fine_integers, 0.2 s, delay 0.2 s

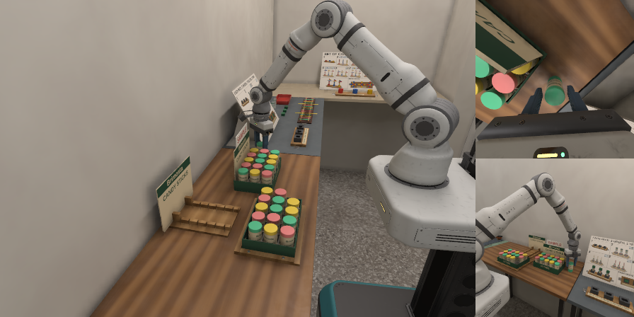R 543 -312 57, 0 0 -100, 62 -78 0, 50. Base. Camera 441 801 569, 16 -88 -45, -99 -16 -4
54277,-31249,5741,-29636,-10395,54,4964,0,0,0

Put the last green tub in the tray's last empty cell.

54191,-31252,5817,-29635,-10395,57,2965,20,3,-2
